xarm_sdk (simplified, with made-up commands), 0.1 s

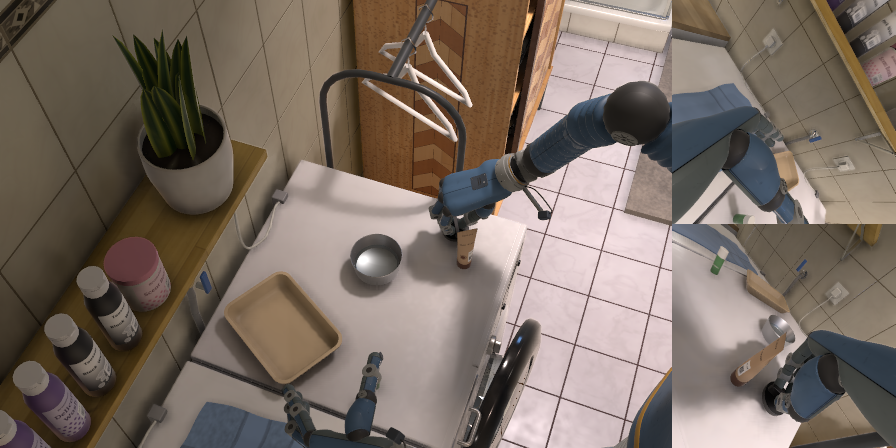R 733 -301 53, 20 -12 -97, 84 54 10, 6, tips 26 58 197, 42 90 199, 11 90 200, -18 65 100. L 756 310 310, 53 -82 -21, -72 -56 41, 154, tips 26 17 196, 37 -167 199, 7 -168 200, -22 -169 194. Camera 383 833 1728, 31 -49 -82, -89 -45 -7
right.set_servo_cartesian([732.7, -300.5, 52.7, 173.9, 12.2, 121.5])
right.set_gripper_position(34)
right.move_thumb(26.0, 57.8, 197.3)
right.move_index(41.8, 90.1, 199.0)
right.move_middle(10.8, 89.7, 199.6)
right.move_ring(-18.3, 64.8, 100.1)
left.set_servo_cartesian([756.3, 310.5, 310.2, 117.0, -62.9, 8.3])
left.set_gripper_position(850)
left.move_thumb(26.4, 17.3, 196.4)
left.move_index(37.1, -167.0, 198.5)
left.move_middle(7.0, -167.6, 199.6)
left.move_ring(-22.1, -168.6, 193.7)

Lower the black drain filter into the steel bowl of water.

right.set_servo_cartesian([755.3, -279.4, 86.9, 174.0, 11.9, 125.5])
right.set_gripper_position(0)
right.move_thumb(27.0, 66.8, 194.8)
right.move_index(40.8, 85.6, 198.0)
right.move_middle(10.4, 84.4, 197.5)
right.move_ring(-18.3, 65.2, 96.2)
left.set_servo_cartesian([755.0, 311.0, 310.7, 117.0, -63.0, 8.4])
